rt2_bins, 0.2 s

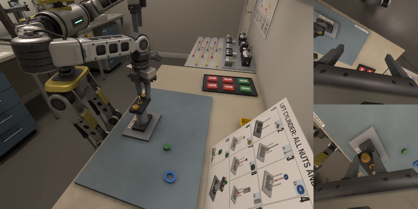R 443 -278 151, 0 0 -100, 83 -56 0, 35. L 403 -26 359, 0 0 -100, 0 100 0, 110. Base. Camera 553 -843 526, -8 80 -60, 100 7 -5

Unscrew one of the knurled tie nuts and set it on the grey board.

0 128 128 128 128 128 42 173 128 128 128 128 128 128 0 128 128 128
